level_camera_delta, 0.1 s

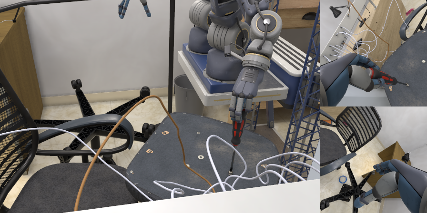R -89 337 1220, 0 100 0, -98 0 -18, 81, tips 13 -10 103, 18 89 104, 3 90 105, -11 90 102. L 193 433 688, -1 100 -5, 46 5 89, 21, tips 11 -20 104, 19 -52 105, 4 -55 105, -8 -36 47. Camera 1289, 0 51 86, 100 -1 0

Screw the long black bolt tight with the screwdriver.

R500500500500500500500 L499501499500536500485t500478493i500505498m500515493r500500500
